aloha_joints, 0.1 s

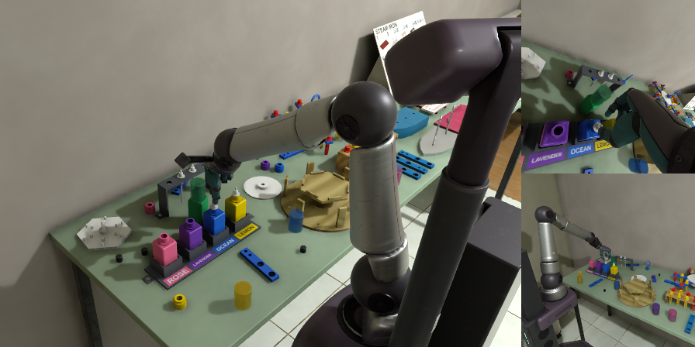R joints -29 15 -28 111 -31 28 59, 537 -15 140, 1 -1 -100, 86 -52 1, 13, tips 15 27 124, 15 66 126, 7 44 67, -10 42 59, -22 41 53. Torso joints 606. Base. Camera -188 667 880, 53 -63 -56, -74 -67 5
[-0.514, 0.260, -0.491, 1.931, -0.537, 0.487, 1.028, 0.13, 0.015, 0.027, 0.124, 0.015, 0.066, 0.126, 0.007, 0.044, 0.067, -0.010, 0.042, 0.059, -0.022, 0.041, 0.053, 0.606, 0.000, 0.000, 0.000]

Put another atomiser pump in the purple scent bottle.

[-0.354, 0.328, -0.407, 1.758, -0.373, 0.529, 0.789, 0.13, 0.015, 0.028, 0.124, 0.015, 0.066, 0.126, 0.007, 0.044, 0.071, -0.010, 0.041, 0.063, -0.021, 0.040, 0.057, 0.605, 0.000, 0.000, 0.000]
